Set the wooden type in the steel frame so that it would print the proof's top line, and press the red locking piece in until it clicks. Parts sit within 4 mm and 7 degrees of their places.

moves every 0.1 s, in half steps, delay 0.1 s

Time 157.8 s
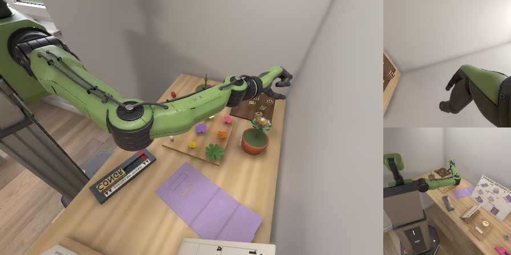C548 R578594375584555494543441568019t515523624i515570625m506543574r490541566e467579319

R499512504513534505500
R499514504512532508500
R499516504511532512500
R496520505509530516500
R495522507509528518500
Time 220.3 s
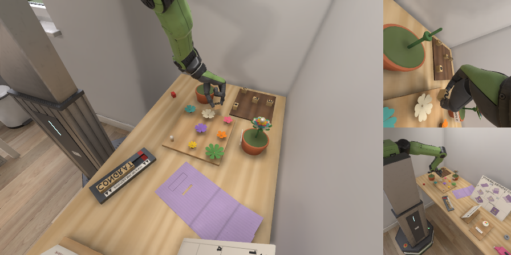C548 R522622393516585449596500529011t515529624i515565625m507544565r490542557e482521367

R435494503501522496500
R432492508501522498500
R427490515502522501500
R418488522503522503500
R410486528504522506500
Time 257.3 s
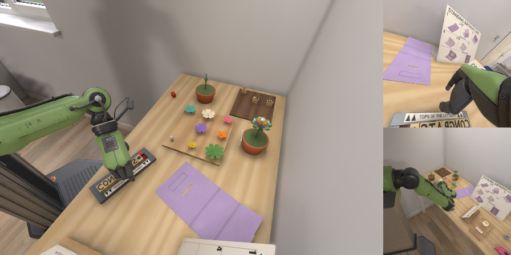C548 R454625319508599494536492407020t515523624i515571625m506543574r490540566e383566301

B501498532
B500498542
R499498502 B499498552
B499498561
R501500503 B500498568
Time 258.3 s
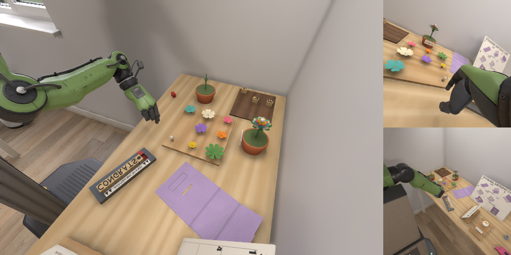C548 R461625384510600498572492431020t515523624i515571625m506543574r490540566e405566340

B500498572
B500498566
B501498557
B501498548
B501498539
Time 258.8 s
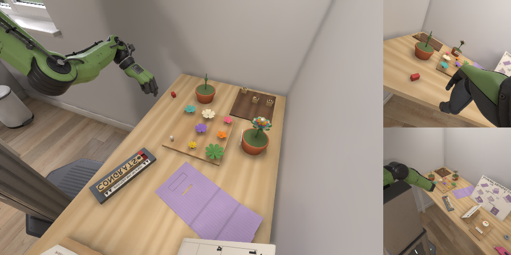C548 R453625418510600500586492450020t515523624i515571625m506543574r490540566e408566359

B501498528
R499500497 B501498517
R499500496
hold
hold
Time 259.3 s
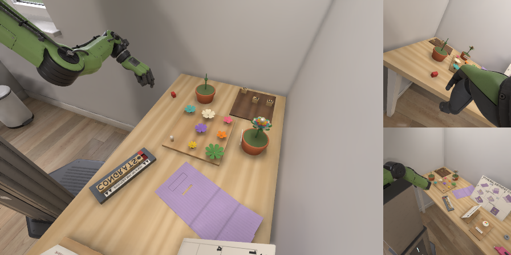C548 R447625431510599501590491458020t515523624i515571625m506543574r490540566e409566368

hold
hold
R508502503503504499500 B500500500
R518506504505510498500
R526508505508514496500
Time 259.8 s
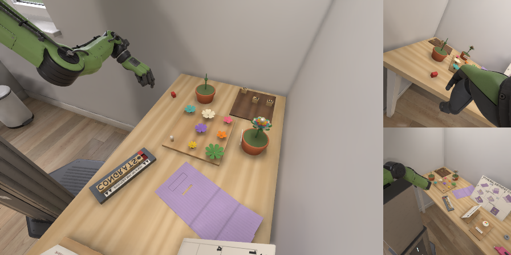C548 R449625431511599502589492456020t515523624i515571625m506543574r490540566e409566369

R530510504510516495500
R537512504511520493500
R538512505511522493500
R537512504513520494500
R535510502513520494500
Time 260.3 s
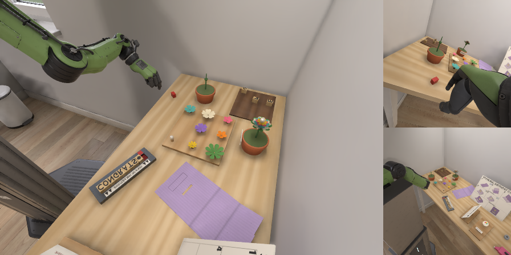C548 R457628432516598509581492442020t515523624i515571625m506543574r490540566e409566373

R536510500511522493500
R536508500511522493500
R535510497511520493500
R534508495511520493500
R529506495511518493500
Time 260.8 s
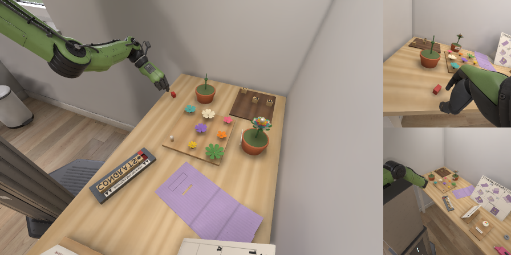C548 R467631433524596515567495426020t515523624i515571625m506543574r490540566e410566379

R525506496510516495500
R518504496508514496500
R513504498505510498500
R507502498
hold
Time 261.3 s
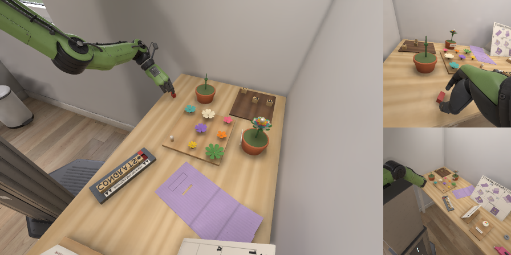C548 R474633432530593519556499417020t515523624i515571625m506543574r490540566e411565383

hold
hold
R504502499500504500500
R506506500502508501500
R506508500502510501500
R506508500501508503500
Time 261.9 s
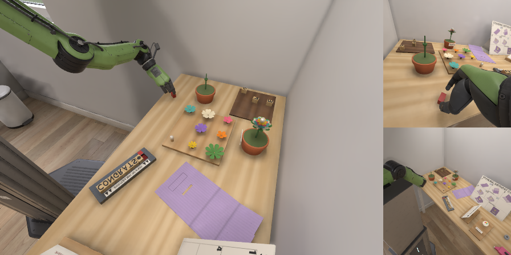C548 R475634432531593519552500415020t515523624i515571625m506543574r490540566e411565385

R506512502
R504518501501502503500
R500518500501500503500
R500514500501500503500
R500506500
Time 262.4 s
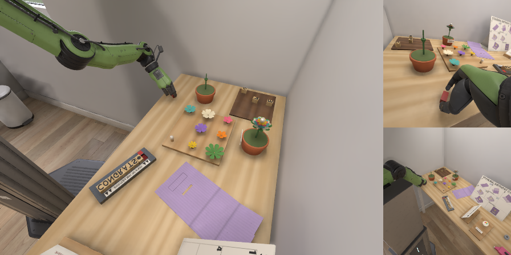C548 R476638432529594519550502413020t515523624i515571625m506543574r490540566e410565389

hold
hold
Rt500504500i500496500
hold
Rt500504500i500496500
R500500500t500503500i500496500
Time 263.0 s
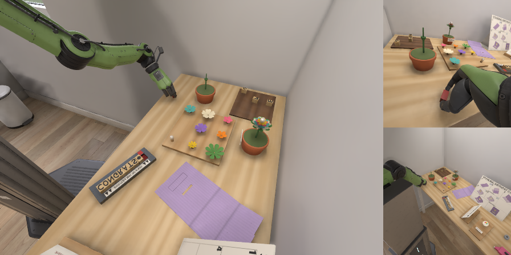C548 R476638432529594519550502413015t515526624i515568625m506543574r490540566e410565389

Rt500503500i500496500
Rt500503500i500495500
Rt500502499i500498499
Rt501506498i501494498m500500497r500501498
Rr500500497
Rt501507499i501494499m500500497
Rm500500497r500500497
Rt500506499m500500497r500500497
Ri500493498m500500497
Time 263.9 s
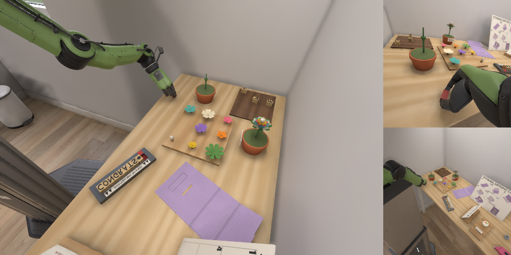C548 R476638432529594519550502413011t515528624i516565625m506544570r490540562e410565389

R500494500m500500497r500501497
R500482500e500482500
R500466500m500500497e499464502
R498452499m500501498r500501499e501456498
R499448497e501456496
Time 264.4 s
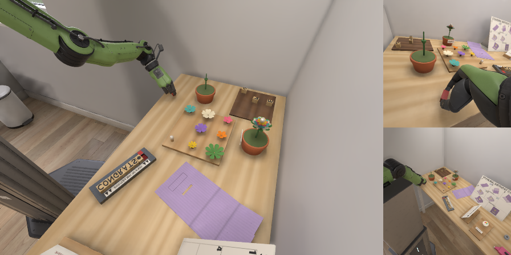C548 R476633432529594519550502413011t515528624i515565625m507544566r490541558e410559389

R501446498e501454496
R500452500e501456498
R498466499e499458504
R498484499e497476503
hold
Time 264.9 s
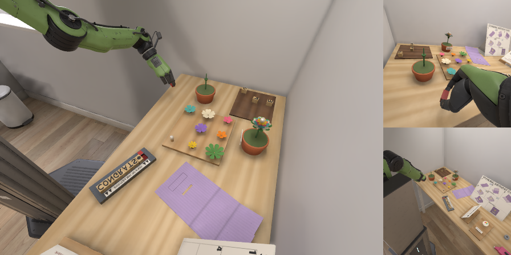C548 R476622432529594519550502413012t515528624i515565625m507545565r490542558e410549389

hold
hold
hold
R500498500
B500500493
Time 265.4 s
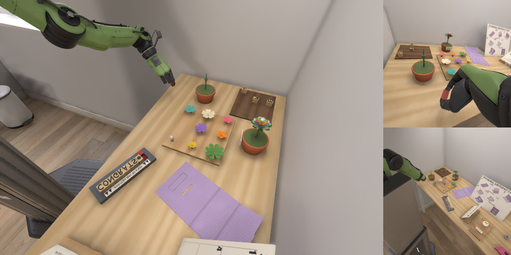C548 R476621432529594519550502413012t515528624i515565625m507545565r490542558e410548389

B500500478
R501500498 B500500460
B500500445
R501500496 B500500437
B500500436
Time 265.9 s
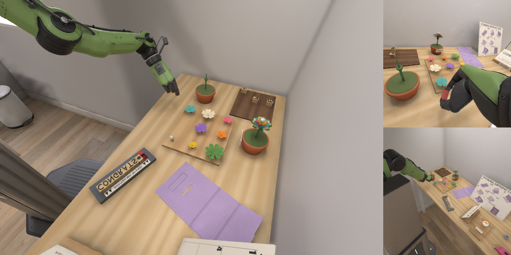C548 R485621405532594514536502407012t515528624i515565625m507545565r490542558e412548374

B500500440
B500500450
B500500465
B499500483
hold
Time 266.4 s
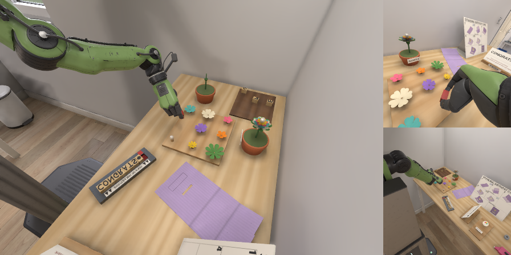C548 R488622376534594509520502402012t515528624i515565625m507545565r490542558e412548357

R499498504
hold
hold
hold
R500502483499496497500
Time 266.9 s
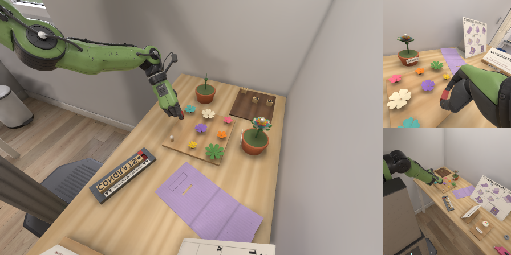C548 R488621377533594509520502402012t515528624i515565625m507545565r490542558e412548357

R502506465498492493500
R501508454497488490500
R500506453499486491500
R499504455498486493500
R498504459498488495500
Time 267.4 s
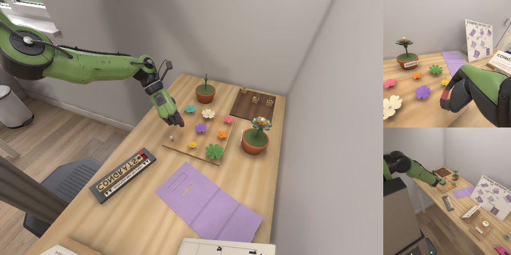C548 R489623366539591511531498405012t515528624i515565625m507545565r490542558e409547345

R496502463498488495500
R496500464498486495500
R492500463499484496500
R490500463499484496500
R487500464499484497500
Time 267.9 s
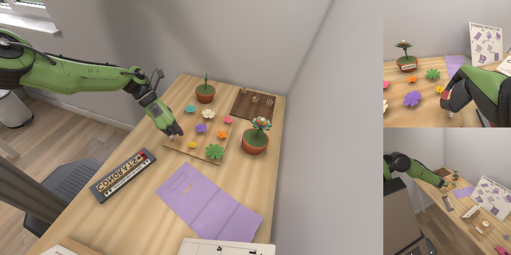C548 R487623356541590515543495410012t515528624i515565625m507545565r490542558e408543332

R483500469498482499500
R480500472500482500500
R477502475499482502500
R474502476501482504500
R469506479502484505500
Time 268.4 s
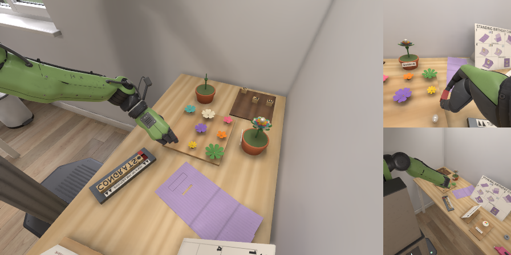C548 R482623349538590520556495418012t515528624i515565625m507545565r490542558e406538322

R465508484502484507500
R462510487504486508500
R455512488505486510500
R449516488507486511500
R442516490506486513500t499506499
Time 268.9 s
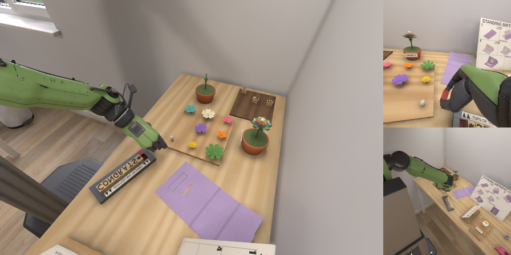C548 R470626345527592529569503427012t515528624i515565625m507545565r490542558e404530311

R441516492508488513500
R448514492507492511500
R458510492505494510500
R473506497
R488504498501498503500
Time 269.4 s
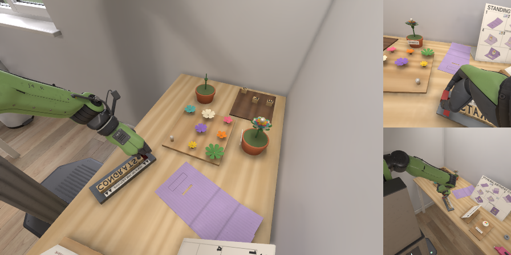C548 R458629343516592536573513433012t513528624i515565625m507545565r490542558e401527306

hold
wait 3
Rt501507498i501495499
hold
hold
R496502488500504500500
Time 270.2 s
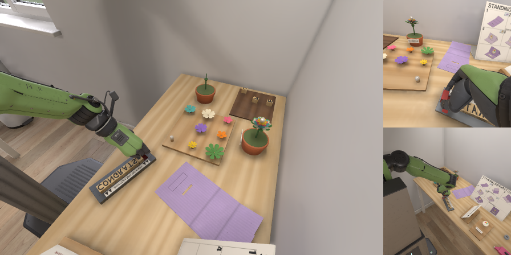C548 R457630343516592536573514433012t514528624i515565625m507545565r490542558e401527306

R492504480500508500500
R495510485
R496516494499502502500
R497516497
R497514497
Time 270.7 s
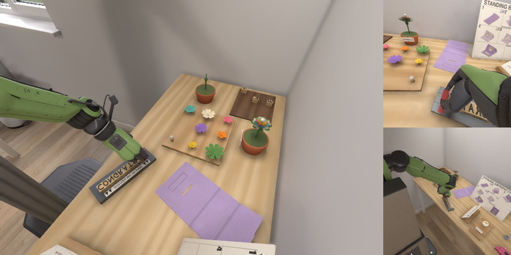C548 R456632340516592535571514431011t514529624i515565625m507545565r490542558e399529306

R497512497499500502500t502506499i501494499
R497508497
R499504496
R501504496
R503504499
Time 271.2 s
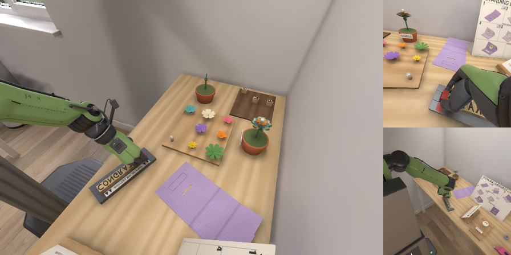C548 R455635339515592535571515431012t515529624i516566626m506545565r490542558e397531307

R504502499
R503502499498500499500
R503504499496500499500
R502504501494500500500
R501504503494500500500
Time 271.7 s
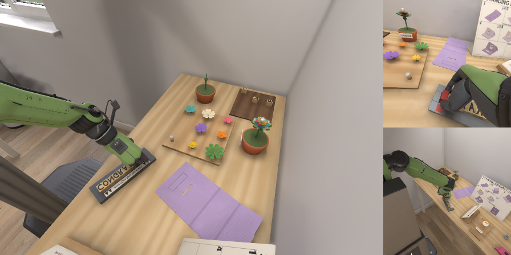C548 R456636339516593534571514431012t515528624i516565626m506545565r490542558e397532307

R502502505494500500500
R502502505494502500500
hold
R499502502498500499500
hold
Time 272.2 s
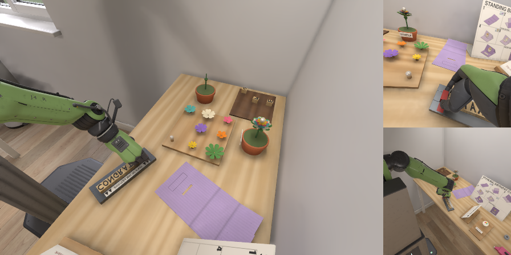C548 R456636340516594529570510429012t515527624i516564625m506545565r490542558e396534309

hold
Rt500504499i500498499
Rt500499500i500499500
Rt500498500i500501500
Rt500497500i500503500
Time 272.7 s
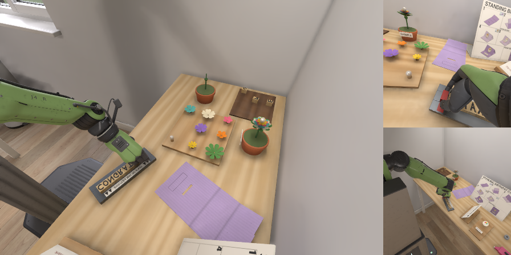C548 R456636340516594528570509429014t515526624i516565625m506545565r490542558e396534309

Rt500497500i500505500
Rt500497500
R500502500500500500500t500499500i500505501
Ri500505501
R500496500494498500500i500505501
R499488504481494500500i500506501
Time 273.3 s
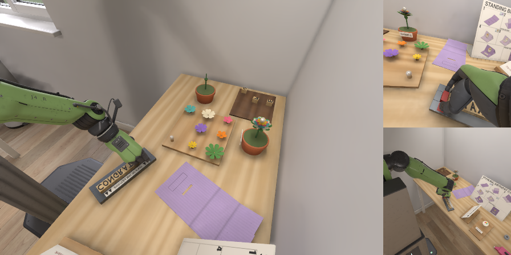C548 R456636340516595528570509430019t514523624i516568625m506545565r490542558e397534309

R498482506481494500500i499502500m500500502r500499502
R498480506490498499500i499500500m500499505r500499505
R494484506i499499500m500499507r500499506
R486490510r500499505
R482496515499500502500m500500502
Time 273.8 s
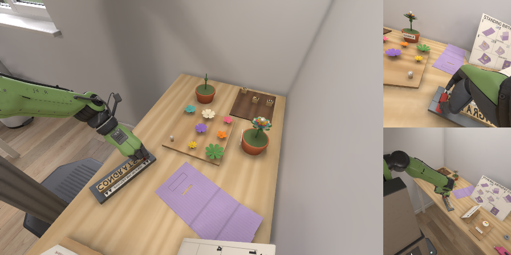C548 R455632341516597518572501431020t514523624i515572626m507543570r490541562e398533309

R481500519m500500502r500500502
R486504516499500504500m500500502
R491508507
R497508503499500502500m500500501
R499508502
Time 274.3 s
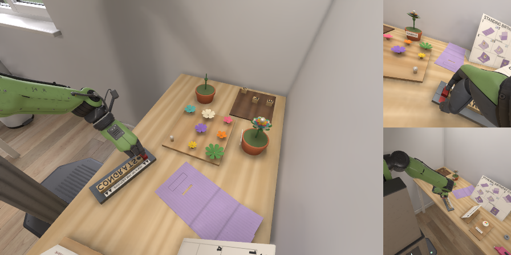C548 R451633344514598517572502431020t514523624i515572626m507543573r490540566e396535309

R498510499499500502500
R498514499i500499499
R499518502499500504500
R499522502
R497522501
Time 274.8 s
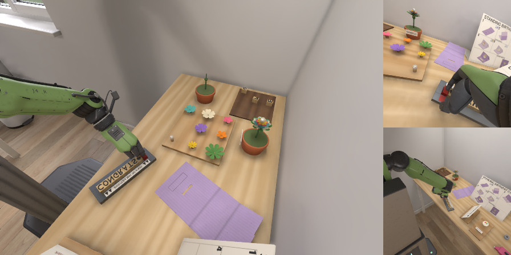C548 R451634344513598516572501431020t514523624i515571625m507543574r490540566e395537310

R496524501i500499501
hold
R494524500
Ri499499502
hold
hold
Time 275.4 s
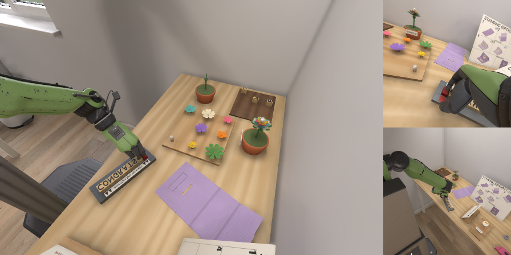C548 R452634344513598515572500431019t514523624i515570625m507543574r490540566e395537311

R493528502500500506500i499500501
R491530501495498507500
hold
R492532499502500507500
R492534499
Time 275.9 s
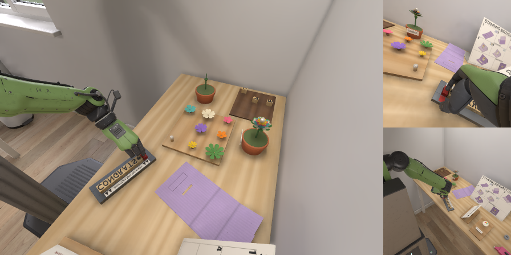C548 R452634344512599511573498432019t514523624i515570626m507543574r490540566e395538312

R490536499
R489536496
Ri499500500
hold
R492536499
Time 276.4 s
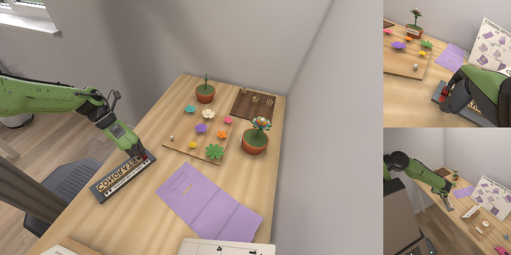C548 R451634344512599511573498432019t514523624i515571625m507543574r490540566e395538312

hold
R493534502504502506500
R493526502
R492518499505500504500
R494510498506500502500i499500501
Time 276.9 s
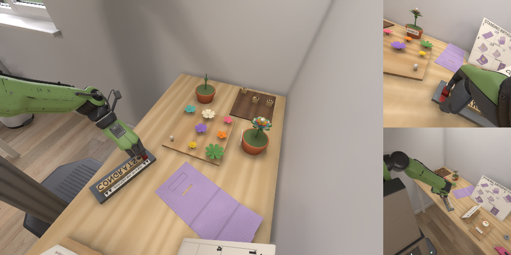C548 R452634344512599511573498432019t514523624i515571625m507543574r490540566e395538312

R494500498506500500500i499500501
R494492498507500498500
R497488497
R505490491503500497500i501499499
R514496486
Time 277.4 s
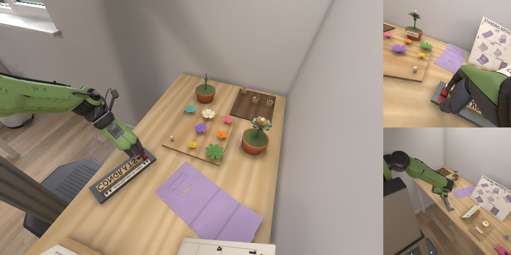C548 R452632343514598515573500432019t514523624i514571626m507543574r490540566e397534309

R519502483501500498500
R519506483501500498500
R512512489
R503516499499500502500
R499516502
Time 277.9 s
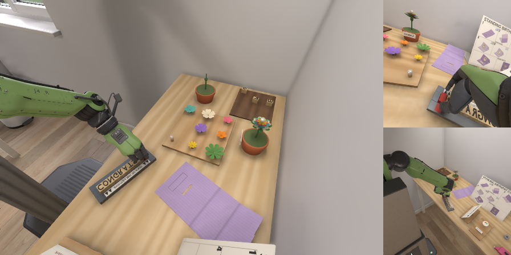C548 R455634340514598515573500432019t514523624i515570625m507543574r490540566e397535310

R500514500499500502500
hold
hold
R500500500
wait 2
Rt501505500i500496500
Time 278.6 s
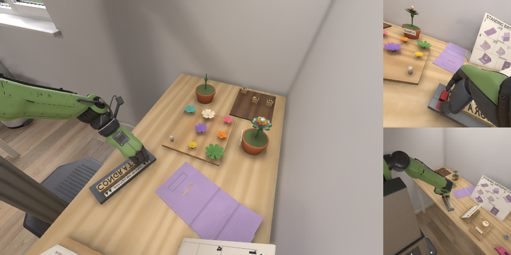C548 R455636340513598515573500432019t514523624i515570625m507543574r490540566e396537311

hold
Rt500505500i500496500
Rt500501500i500499500
Rt500502499i500497499m500500499r500500499
Rm500500497r500500498
Rt500503499i500496499r500500497
R502498501m500500497
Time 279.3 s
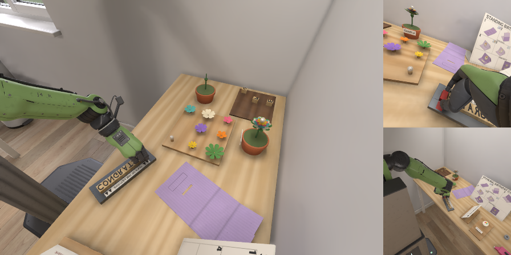C548 R455636340513598515573500432012t515528624i515566625m507543571r490541564e396537311

R502496501r500500498
R502494501
R500494500501500498500
R500496500
Ri500499500
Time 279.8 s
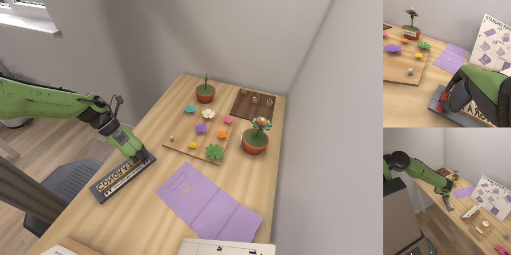C548 R456635340514598515573500432010t515529624i515565625m507543570r490541562e397536310

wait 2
R500496500t500501500
R500494500t500499500
R500492500t500498500i500502500
R497490501t500489500i500511500m500500502r500500502
R498488499499500497500t500482501i500519501r500500503
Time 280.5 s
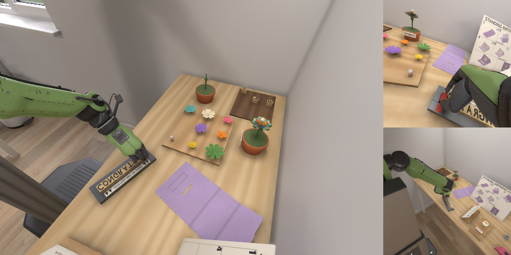C548 R456634340515598515573500432012t515528624i515566625m507543570r490540562e397535310

R500490500t500484501m500500502r500500503
R500490500i500509500m499500503
R500490500t500496500r500500501
R500492500
R499492502
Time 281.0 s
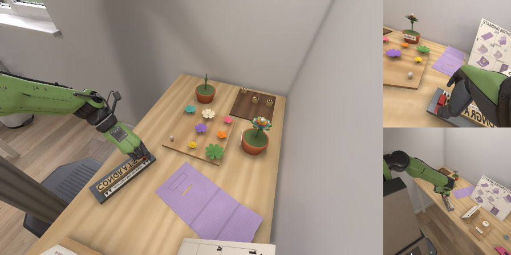C548 R456631340516598515573498432039t515510625i515584625m506543574r490540565e399532308

R499490502501500498500
R500490500
R500492500r500500501
R500492500
R500488500498498499500
